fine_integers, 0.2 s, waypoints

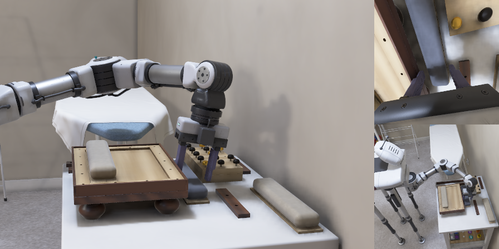R 737 -158 50, -18 0 -98, 98 0 -18, 60. Base. Camera 464 -1185 384, 24 95 -20, 97 -24 2
73670,-15814,4964,-21299,-21249,1935,6031,0,0,0

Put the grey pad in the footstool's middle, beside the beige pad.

73859,-15740,3359,-21310,-21277,1915,6031,-11,3,-1
